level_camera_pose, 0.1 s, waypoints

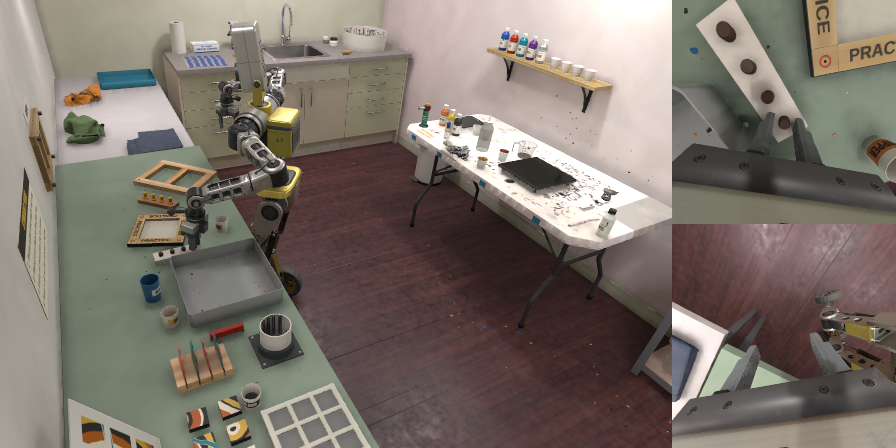R -503 976 2292, 0 100 0, 95 0 -30, 70. L -459 1054 1374, -13 99 4, 27 0 96, 27. Base. Camera 1097, 3 56 83, 100 -6 0
R374744823500600500595500470070 L385764593487599504527500596027 B500500500

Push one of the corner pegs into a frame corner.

R374744823500600500595500469070 L385764593488599503527500596000
